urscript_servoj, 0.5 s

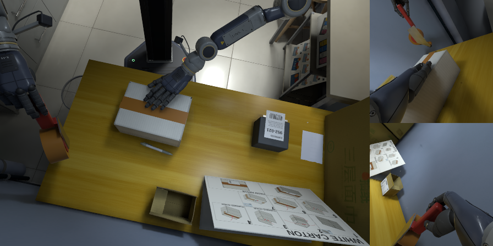R joints 71 92 -81 98 78 -35 5, 597 -279 1097, 48 2 -88, 79 43 44, 17, tips 15 28 124, 24 60 125, 5 60 125, -11 43 56, -22 42 51. L joints 50 71 -121 105 21 -19 47, 440 34 822, 18 -23 -96, -59 76 -29, 29, tips 55 -104 74, 27 -143 97, 4 -153 102, -18 -144 98, -40 -123 85. Torso joints 561. Base. Camera 810 31 1645, -29 8 -95, 5 100 7
servoj([1.2412, 1.6095, -1.4210, 1.7171, 1.3535, -0.6151, 0.0948]) # right
rq_move(210) # right
set_thumb([0.015, 0.028, 0.124]) # right
set_index([0.024, 0.060, 0.125]) # right
set_middle([0.005, 0.060, 0.125]) # right
set_ring([-0.011, 0.043, 0.056]) # right
set_little([-0.022, 0.042, 0.051]) # right
servoj([0.8760, 1.2339, -2.1129, 1.8412, 0.3660, -0.3264, 0.8182]) # left
rq_move(177) # left
set_thumb([0.055, -0.104, 0.074]) # left
set_index([0.027, -0.143, 0.097]) # left
set_middle([0.004, -0.153, 0.102]) # left
set_ring([-0.018, -0.144, 0.098]) # left
set_little([-0.040, -0.123, 0.085]) # left
set_torso([0.561])
set_base([0.000, 0.000, 0.0000])

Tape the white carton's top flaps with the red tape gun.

servoj([0.8854, 1.7448, -1.5113, 1.6315, 0.8777, -1.0079, 0.6743]) # right
rq_move(249) # right
set_thumb([0.019, 0.064, 0.109]) # right
set_index([0.021, 0.047, 0.120]) # right
set_middle([0.005, 0.046, 0.118]) # right
set_ring([-0.011, 0.043, 0.055]) # right
set_little([-0.021, 0.041, 0.052]) # right
servoj([0.8343, 1.2661, -2.1280, 1.8277, 0.4127, -0.3499, 0.8307]) # left
rq_move(215) # left
set_index([0.026, -0.141, 0.099]) # left
set_middle([0.004, -0.138, 0.116]) # left
set_ring([-0.018, -0.148, 0.092]) # left
set_base([0.000, 0.000, -0.0003])
